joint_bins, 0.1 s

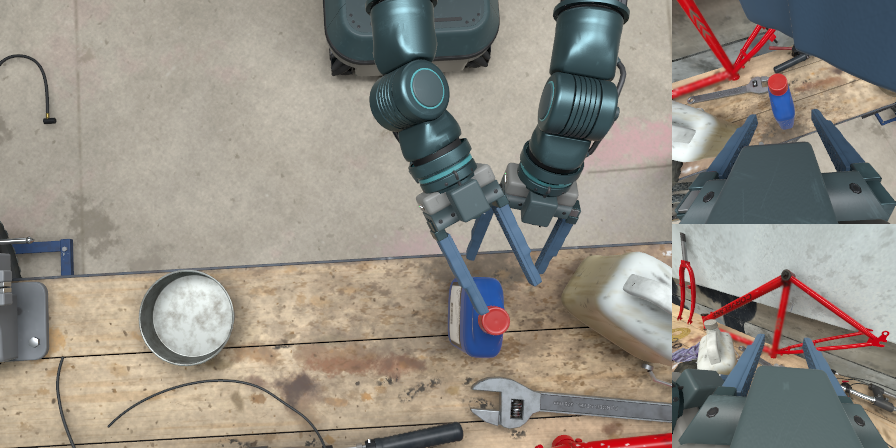R joints -1 102 126 60 -28 -63, 889 -60 383, 88 42 -23, 43 -90 0, 56. L joints -13 119 148 1 -49 -2, 852 -24 259, 63 -17 -76, -25 -97 0, 80. Torso joints 811. Camera 864 -246 1135, -8 0 -100, 6 100 0

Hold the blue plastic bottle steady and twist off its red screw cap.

128 128 128 128 128 128 179 128 128 128 128 128 128 255 120
